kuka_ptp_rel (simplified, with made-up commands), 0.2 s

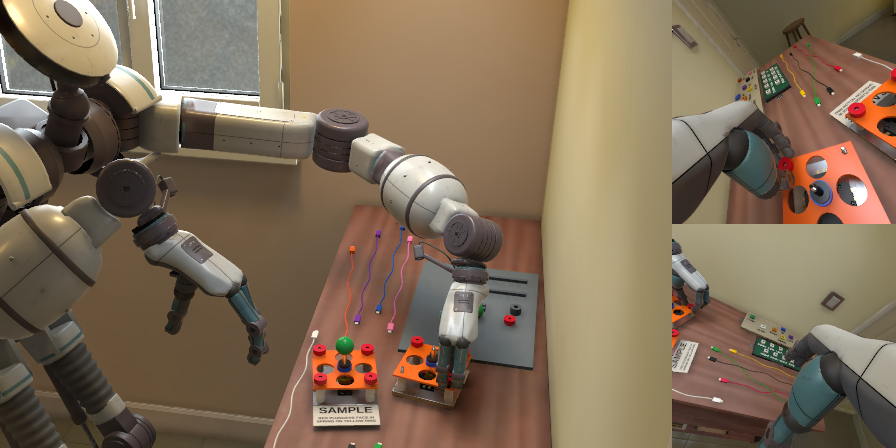R joints 83 65 -30 126 -113 98 -135, 619 -331 318, 0 0 -100, 100 0 0, 119, tips 21 -14 152, 30 130 154, 6 130 155. L joints 108 29 -90 67 112 -56 -46, 877 53 72, 0 -1 -100, -27 96 -1, 15, tips 20 -40 153, 35 -77 155, 9 -75 155. Torso joints 466. Base. Camera 1216 -1279 1059, -35 82 -45, 92 40 1

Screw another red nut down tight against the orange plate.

R: PTP_REL {A1 -0.08, A2 0.03, A3 -0.01, A4 -0.15, A5 -0.01, A6 -0.13, A7 -0.12}
L: PTP_REL {A1 2.29, A2 1.81, A3 -4.19, A4 5.55, A5 -8.26, A6 7.16, A7 19.67}
L: GRIP(15.0)
L: SET_thumb({thumb_x -0.3, thumb_y 1.0, thumb_z -0.6})
L: SET_index({index_x 0.3, index_y -1.6, index_z 0.3})
